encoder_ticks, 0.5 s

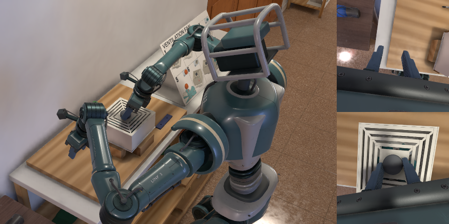R joints 97 10 -94 105 -110 79 76, 434 72 162, 41 17 -90, 39 -92 1, 40. L joints 89 89 -71 127 -93 87 41, 387 373 224, 38 1 -93, 6 -100 1, 40. Torso joints 417. Base. Camera -382 1054 1220, 42 -65 -63, -81 -58 6
3151,2160,982,3248,800,2944,2912,40,3056,3063,1246,3491,989,3042,2516,40,417,0,0,2048

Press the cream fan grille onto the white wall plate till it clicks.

3133,2152,964,3235,792,2936,2910,34,3056,3060,1246,3485,990,3044,2513,40,416,0,0,2048
